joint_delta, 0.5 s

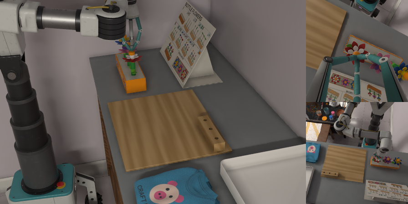R joints 82 14 -83 106 85 -96 2, 482 96 993, -3 1 -100, 0 100 1, 0, tips 0 -5 199, 5 2 199, -4 2 199. Torso joints 409. Base. Camera 402 -1555 1709, 8 85 -52, 99 -13 -5

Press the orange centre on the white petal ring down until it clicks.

R505501505503509493503509t500512496i485491494m515491494 B500500500
